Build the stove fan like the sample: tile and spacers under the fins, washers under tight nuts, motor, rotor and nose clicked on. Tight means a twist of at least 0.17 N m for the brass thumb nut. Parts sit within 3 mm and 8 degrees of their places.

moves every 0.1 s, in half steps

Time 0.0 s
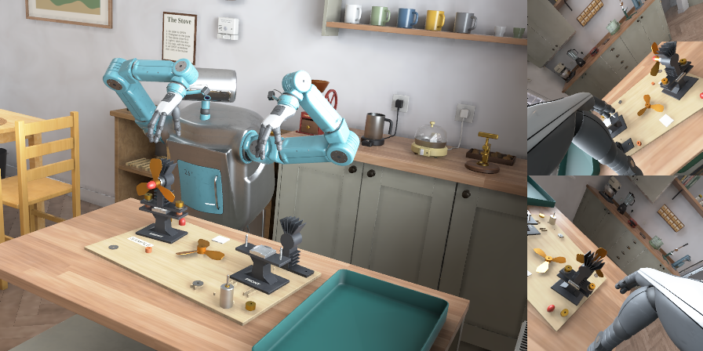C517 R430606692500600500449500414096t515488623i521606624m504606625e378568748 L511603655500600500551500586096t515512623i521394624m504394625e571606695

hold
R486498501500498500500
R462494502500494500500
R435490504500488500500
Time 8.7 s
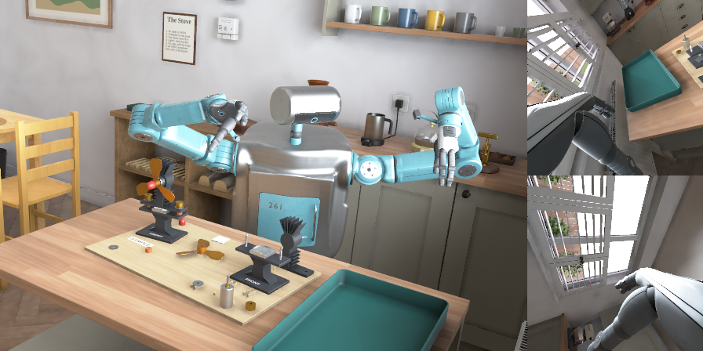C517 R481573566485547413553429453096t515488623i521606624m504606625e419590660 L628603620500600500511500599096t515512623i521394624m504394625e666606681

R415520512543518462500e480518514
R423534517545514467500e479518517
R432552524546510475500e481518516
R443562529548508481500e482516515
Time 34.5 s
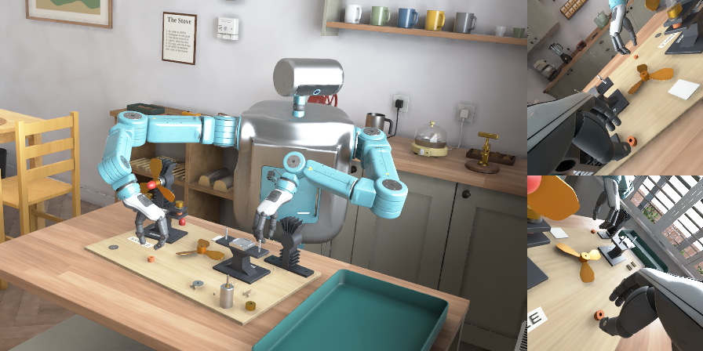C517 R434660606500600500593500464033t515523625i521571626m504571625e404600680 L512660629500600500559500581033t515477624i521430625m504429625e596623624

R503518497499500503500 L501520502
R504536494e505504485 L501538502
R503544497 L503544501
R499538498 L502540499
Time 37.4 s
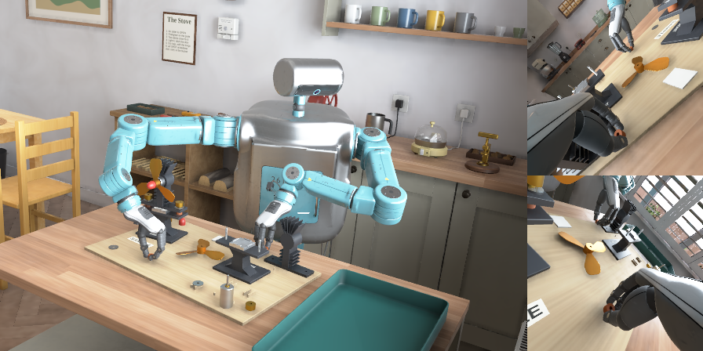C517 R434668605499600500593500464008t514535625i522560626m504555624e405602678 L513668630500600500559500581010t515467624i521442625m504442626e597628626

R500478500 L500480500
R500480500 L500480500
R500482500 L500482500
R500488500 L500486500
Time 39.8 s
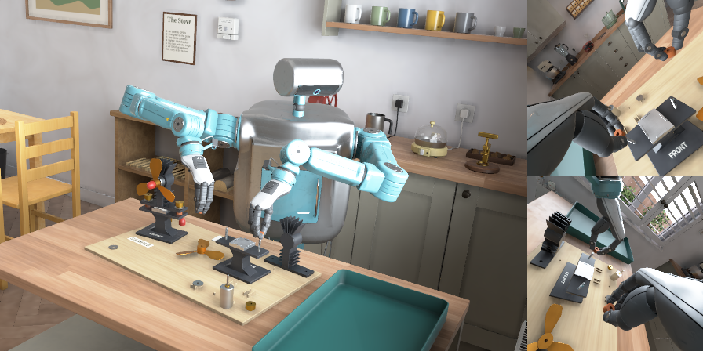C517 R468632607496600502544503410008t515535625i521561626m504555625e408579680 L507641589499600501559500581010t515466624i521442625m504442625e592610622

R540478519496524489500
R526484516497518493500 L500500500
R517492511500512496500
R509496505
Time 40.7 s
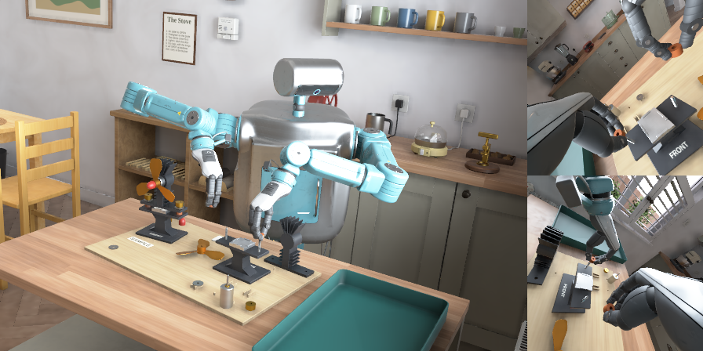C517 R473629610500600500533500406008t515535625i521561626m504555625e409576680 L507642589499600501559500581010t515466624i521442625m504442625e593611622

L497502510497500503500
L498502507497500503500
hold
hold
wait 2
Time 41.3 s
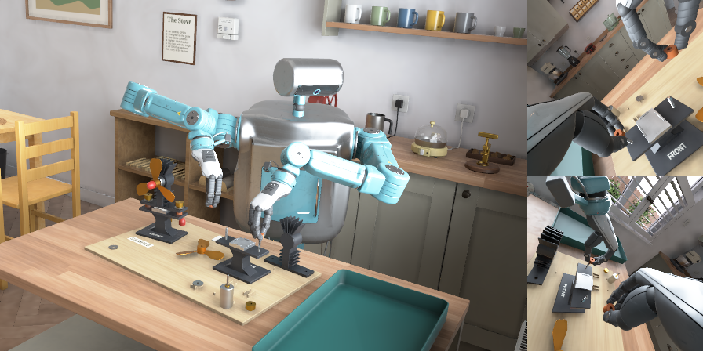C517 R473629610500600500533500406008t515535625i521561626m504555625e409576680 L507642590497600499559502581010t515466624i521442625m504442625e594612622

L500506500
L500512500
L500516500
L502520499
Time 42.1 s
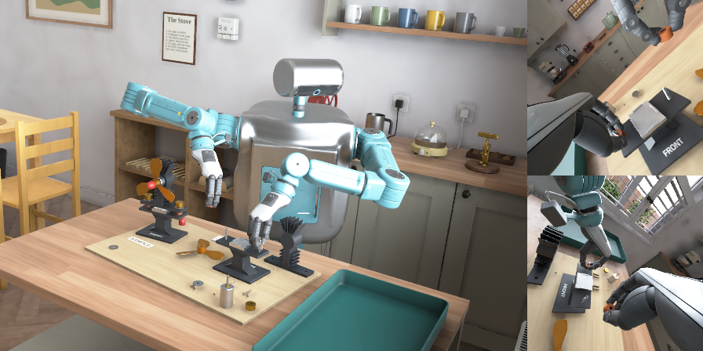C517 R473629610500600500533500406008t515535625i521561626m504555625e409577680 L507650590497600499559502581009t515466624i521442626m504442625e595615622

L500516500
R500500500i499488496m501499499
hold
hold
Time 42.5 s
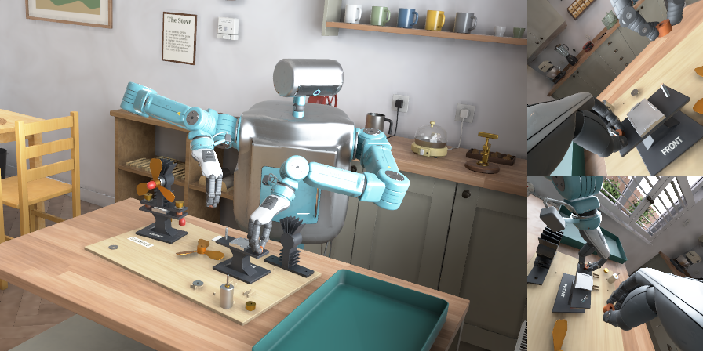C517 R473629610500600500533500406008t515535625i521560626m504556625e409577680 L507651590497600499559502581009t515466624i521442626m504442625e595616622

Lt501495499i500503499m500502500
Lt500499500i500501500m500501500
Lt500501500i500499500m500499500
Lt500502500i500498500m500498500
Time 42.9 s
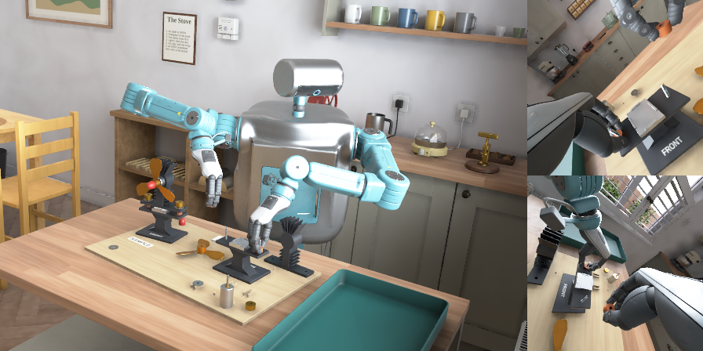C517 R473629610500600500533500406008t515535625i521560626m504556625e409577680 L507651590497600499559502581012t515468624i522441626m504441625e595616622

Lt500502500i500498500m500497500
Lt500503500i500497500m500497500
Lt500508500i500492500m500493500
Lt500509500
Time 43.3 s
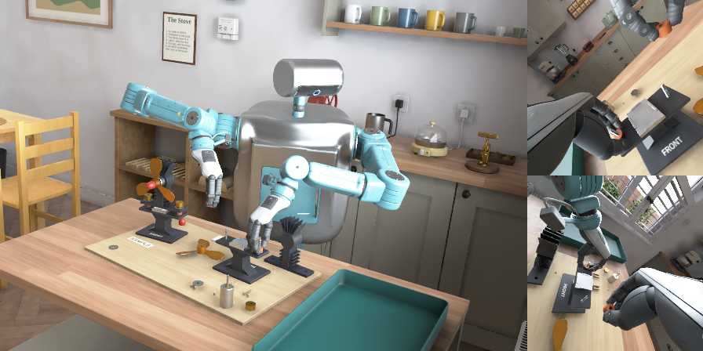C517 R473629610500600500533500406008t515535625i521560626m504556625e409577680 L507651590497600499559502581023t515473624i522435626m504435625e595616622

Lt500508500
Lt500505500
L500492500t500499500
L500476500t500496500
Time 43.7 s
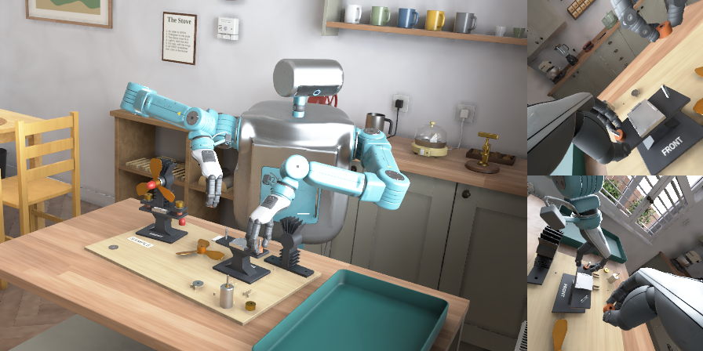C517 R473629610500600500533500406008t515535625i521560626m504556625e409577680 L507650590497600499559502581030t515477624i522432626m504432626e595616622

L500462500
L501454502
L501454504500506500500
L499460509501520502500
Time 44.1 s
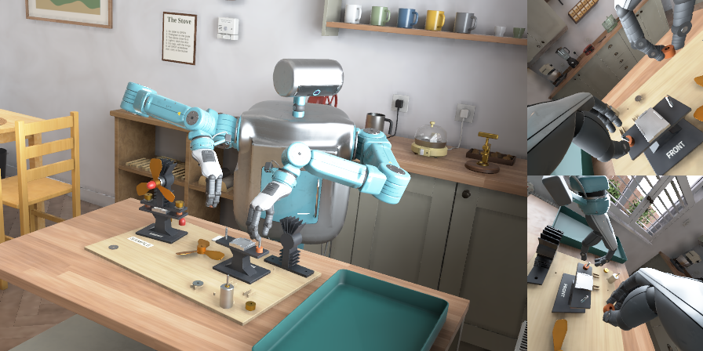C517 R473629610500600500533500406008t515535625i521560626m504556625e409577680 L507641591497600499562503579027t515474624i522432626m504432626e594611622

L494470524503534501500
L489478547504544500500
L480488568504550500500
L471500584505554502500e496508501
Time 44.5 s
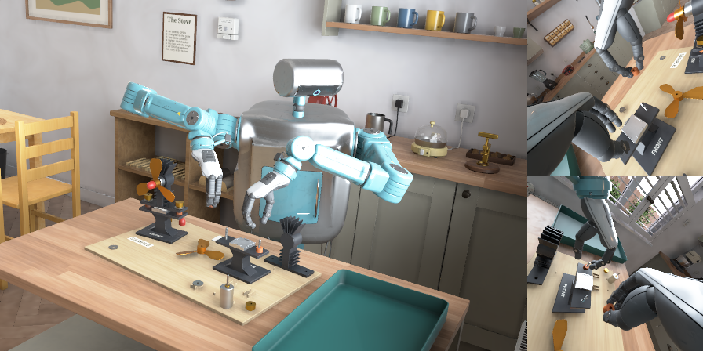C517 R473629610500600500533500406008t515535625i521560626m504556625e409577680 L504637602497600503583501555027t515474624i522432626m504432626e596611622

L461514593505556502500e482512503
L452524592504554500500
L444532587502552499500
L439538580497550499500
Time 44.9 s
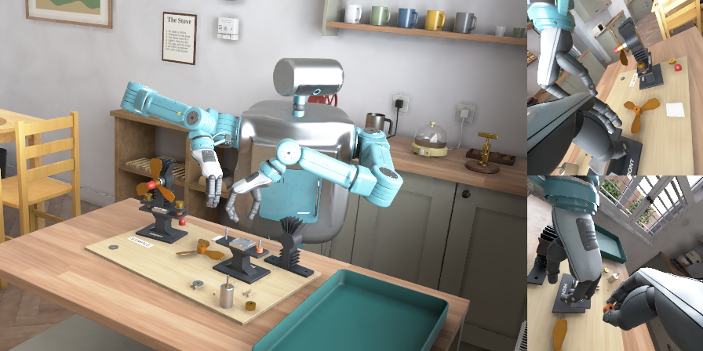C517 R473629610500600500533500406008t515535625i521560626m504556625e409576680 L494642621498600505598501519027t515474624i522432626m504432626e589614622

Rt503512496i500489496m500499500 L440542577496552500500
L444548576494554500500
L454550574494554500500e449516512
L465550570494552500500e460498507
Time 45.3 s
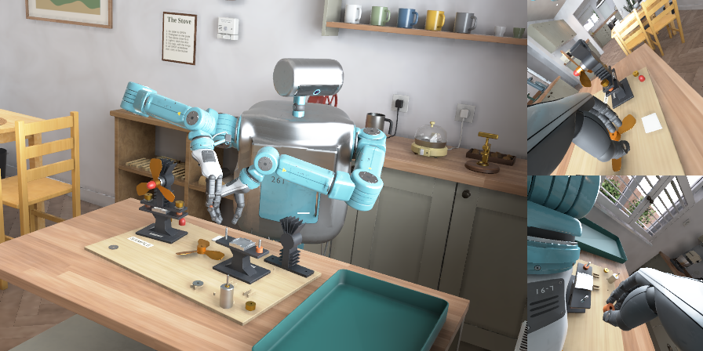C517 R473629610500600500533500406008t515535625i522560626m504556625e409576680 L483653636500600501598500480027t515474624i522432626m504432626e577619625

L475544561496546501500e468488506
L482538552498540501500e472488507
L486530542498532501500e479492506
L491522532500524500500e483496505
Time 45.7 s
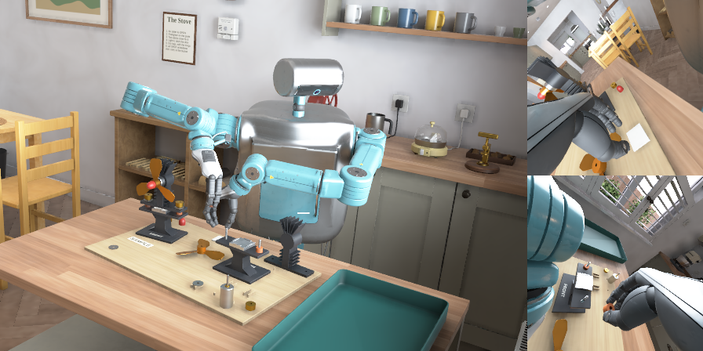C517 R473629610500600500533500406008t515535625i522560626m504556625e409576680 L479660647500600499589500455027t515474624i522432626m504432626e571616626

L495514519500514500500e488498503
Le496500501
L501502502
hold
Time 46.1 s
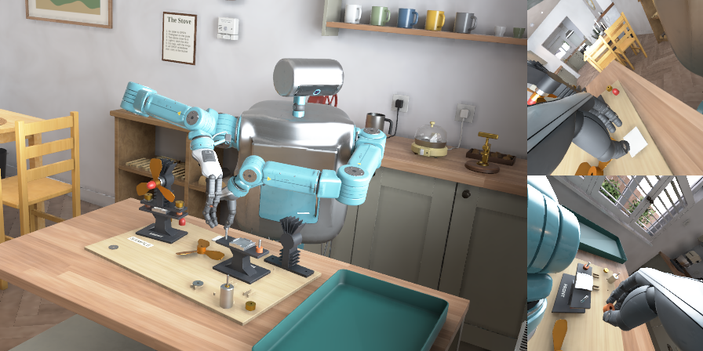C517 R473629610500600500533500406008t515535625i522560626m504556625e409576680 L479661648499600499587500451027t515474624i522432626m504432626e569616626

hold
hold
Lt500504501i499494501m500503497
Lt500515502i498482502m501516486
Lt500528501i496471500m502521470
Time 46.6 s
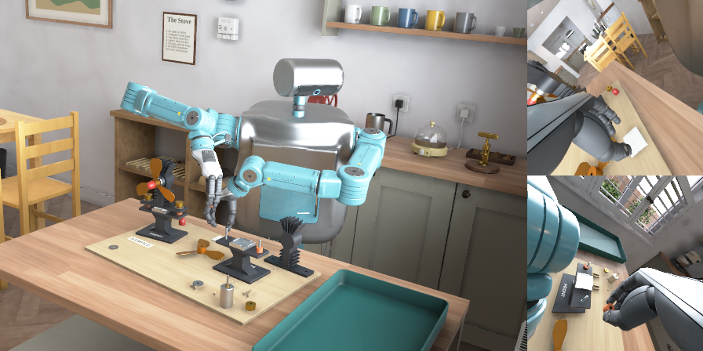C517 R473629610500600500533500406008t515535625i522560626m504556625e409577680 L479661648500600499587500451038t515484626i520419628m504444615e569616626

Lt500531498i495471496m502518460
Lt500523497i496481496m502508467
Lm500502484
Lm500501494
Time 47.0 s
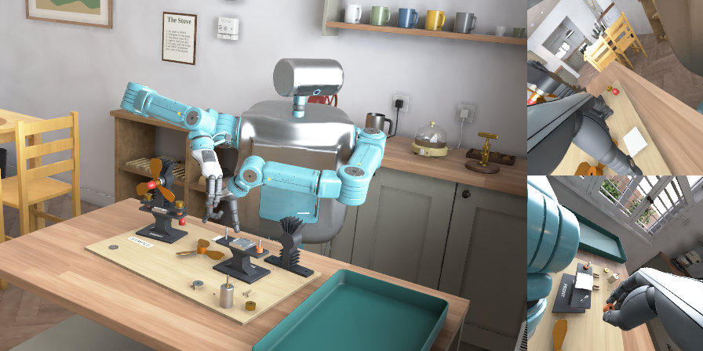C517 R473629610500600500533500406008t515535625i522560626m504556625e409577680 L479661648500600499587500451071t515511623i516394624m506457578e569616626

Lm500500496
hold
hold
hold
Lt500497501i499503501
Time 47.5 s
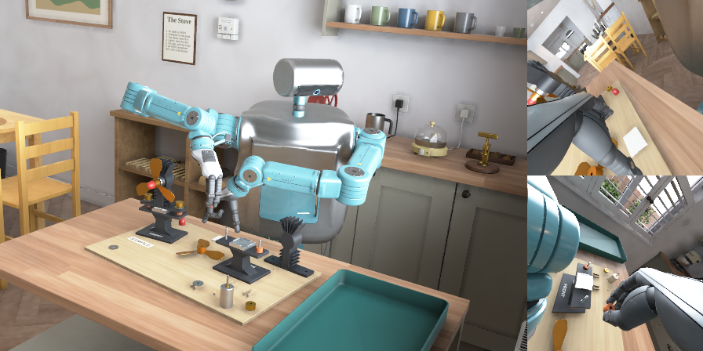C517 R473629610500600500533500406008t515535625i522560626m504556625e409577680 L479661648500600499587500451072t515512623i516394624m506457574e569616626

L500502500t500489502i499511502
L500506500t501485501i500516500
L500508500t500487499i500511500
L500510500t500491494i500510491
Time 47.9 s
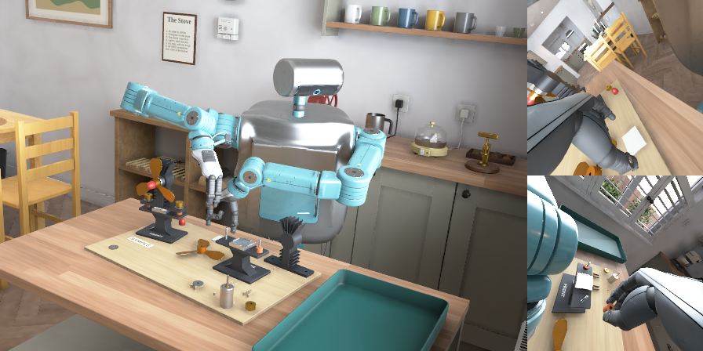C517 R473629610500600500533500406008t515535625i522560626m504556625e409577680 L479662648500600499587500451048t515496624i515410625m506457574e569617626

L500510500t500491488i501512483
L500508500502502499500t501490487i501508489
L500506500t500488497i501508499m500500499
L500506500500500500500t500499496i500500497m500499500
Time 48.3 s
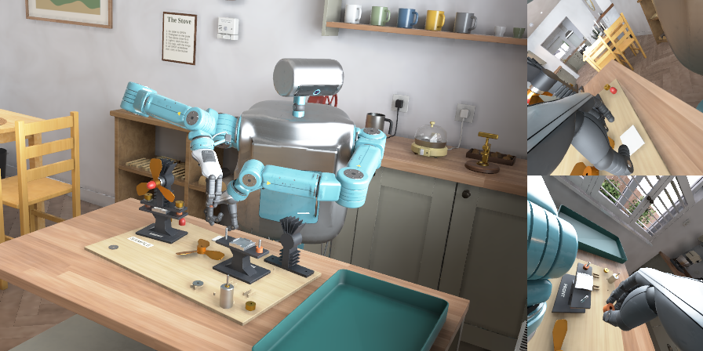C517 R473629610500600500533500406008t515535625i522560626m504556625e409577680 L479664648500600500587500451028t516483614i516423614m506457574e569618627

L500508500t500495496i500505497
L500508500t501484492i502515493m500500498
L500506500t502473489i504524490m500500497
L500504500t500504499i500496498m500500501
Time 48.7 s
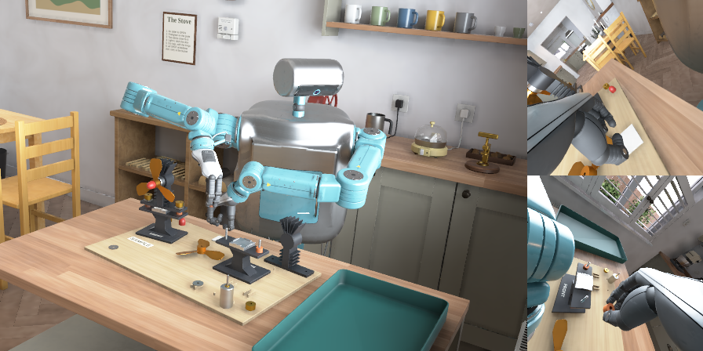C517 R473629610500600500533500406008t515535625i522560626m504556625e409577680 L479665648500600500587500451001t517465604i519442604m506456572e569619627

L500504500t500515501i498484502m500500502
L500504500t499519503i497482504
Li499492501m500500501
hold
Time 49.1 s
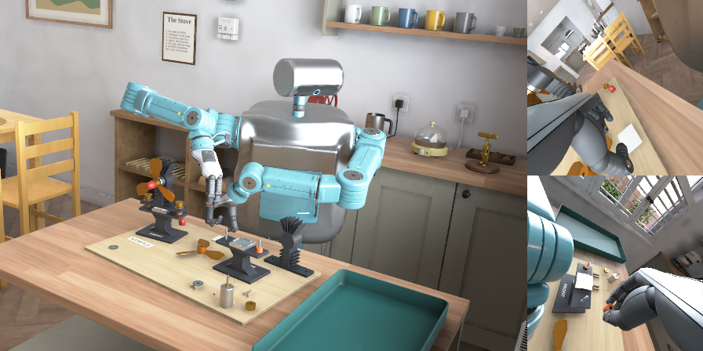C517 R473629610500600500533500406008t515535625i522560626m504556625e409577680 L479666648500600500587500451031t516484607i516422608m506456574e569619627

hold
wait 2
L502518499
L502534499
L502540499
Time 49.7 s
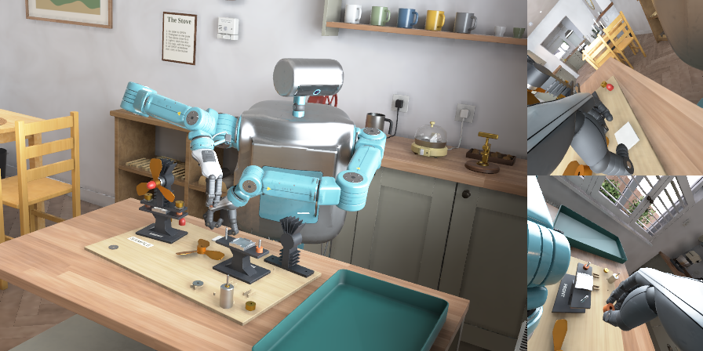C517 R473629610500600500533500406008t515535625i522560626m504556625e409577680 L479670648500600500587500451031t516485607i516422608m506456574e570621627

L502536499
L502528499
L500520500
L500512500
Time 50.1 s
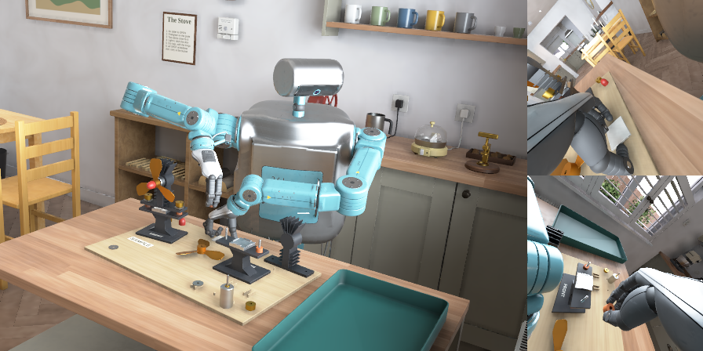C517 R473629610500600500533500406008t515535625i522560626m504556625e409576680 L479675648500600500587500451031t516485607i516422608m506456574e570625628

hold
hold
Lt500495499i500505500
hold
Li501505500
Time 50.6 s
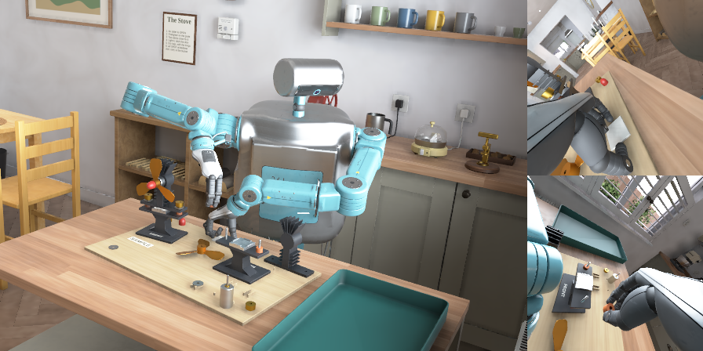C517 R473629610500600500533500406008t515535625i522560626m504556625e409577680 L479676648500600500587500451026t516481606i516425607m506456574e570625628

Lt501496500i501505500
Rt504511497
Li500504501
Lt500501500i500501500
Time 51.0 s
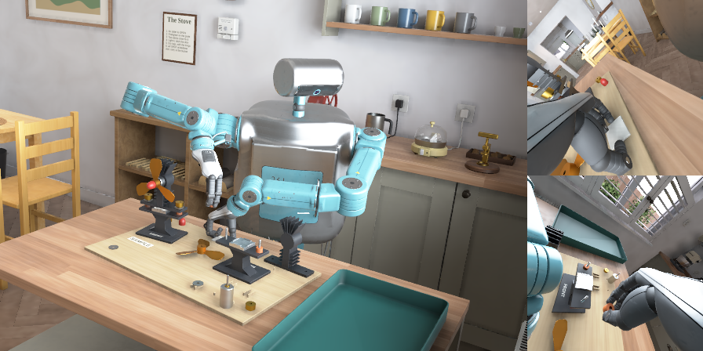C517 R473629610500600500533500406008t516534625i522560626m504555625e409577680 L479676648499600500587501451022t516479606i517428607m506456574e570625628

Lt500499500i500502500m500500498
L501502497i500502499m500500497e497492499
L501496497t500497500i500504500m500500497
L500490500t500497499m500500497
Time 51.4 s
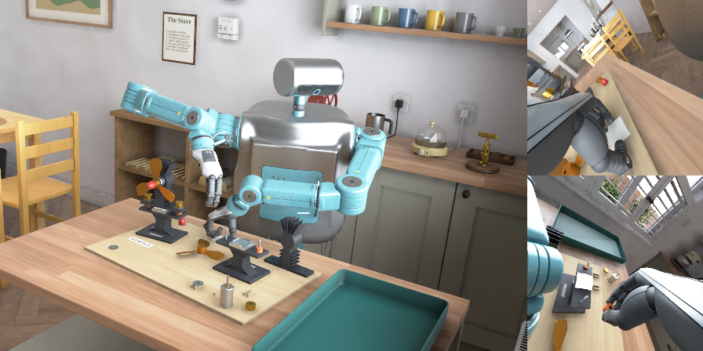C517 R473629610500600500533500406008t516534625i522560626m504555625e409576680 L479675648500600500587500451022t516479607i517429607m506456572e570624628

L500484500m500500497
L500480500t501496499i501504499m500500497
Rt501512496 L500478500
L500480500t500497499i501505498m500500497
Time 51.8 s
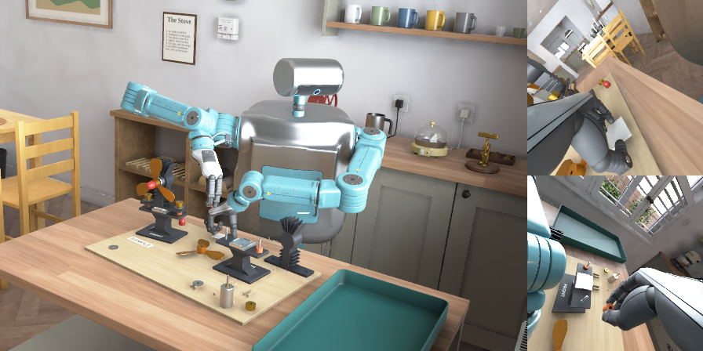C517 R473629610500600500533500406008t516534625i522560626m504555625e409576680 L479672648500600500587500451022t517479607i517429608m506456568e570622628

L500482500
L500484500
L500488500m500499498
L500494500
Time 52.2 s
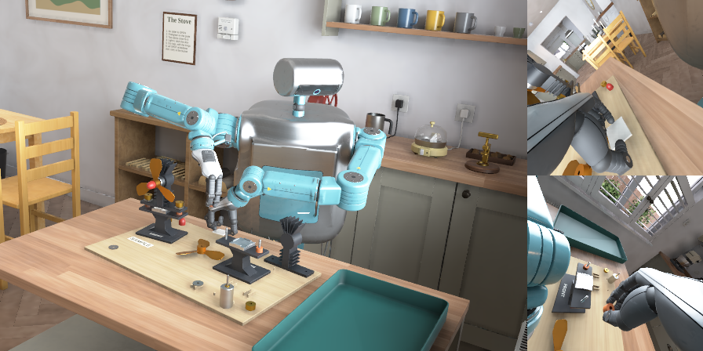C517 R473629610500600500533500406008t515535625i522560626m504555625e409576680 L479668648500600500587500451022t517479607i517429608m506456565e570620627

hold
L500498500
hold
hold
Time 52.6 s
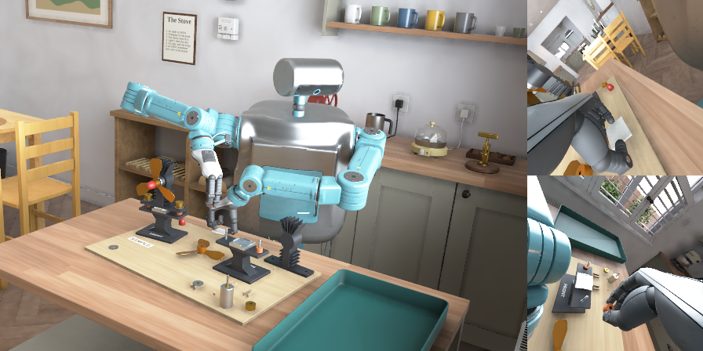C517 R473629610500600500533500406008t515535625i522560626m504555625e409576680 L479668648500600500587500451022t517479607i517429608m506455564e570620627

L509490490500492500500
L522476479499482498500
L534464467499474498500
L540458461499468498500
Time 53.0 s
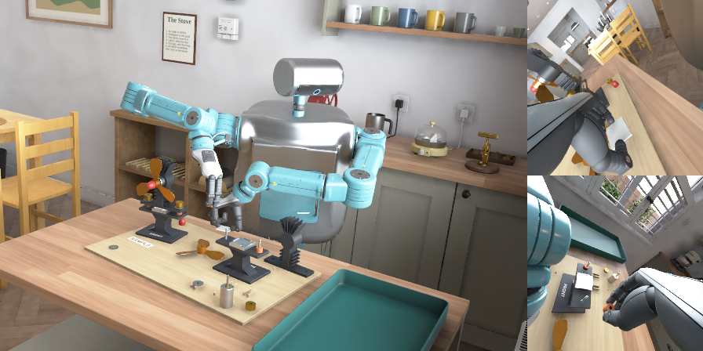C517 R473629610500600500533500406008t515535625i522560626m504555625e409576680 L483664644501600500592499461022t517479607i517429608m506455564e575617625

L543452457499464498500
L544448455499462496500e552454484
L544448455499460496500e549452487
L545448456500460496500e548456492
